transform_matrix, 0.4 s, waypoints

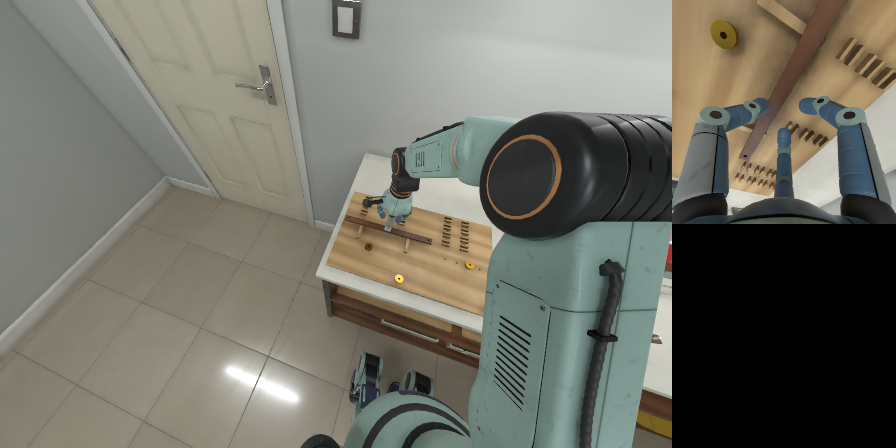R 478 200 859, 1 0 -100, 100 -2 1, 40, tips 0 -28 147, 24 14 146, -24 14 146. Base. Head 19 58. Camera 40 233 1473, 51 18 -84, 33 -94 0
matrix: 0.024 1.000 0.011 0.478 1.000 -0.024 -0.002 0.200 -0.002 0.011 -1.000 0.859; gripper: 0.040; thumb: 0.000 -0.028 0.147; index: 0.024 0.014 0.146; middle: -0.024 0.014 0.146
base: 0.000 0.000 0.000
head: 0.337 1.004

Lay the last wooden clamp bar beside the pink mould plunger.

matrix: -0.011 1.000 0.013 0.474 1.000 0.011 -0.001 0.200 -0.001 0.012 -1.000 0.828; index: 0.024 0.014 0.147
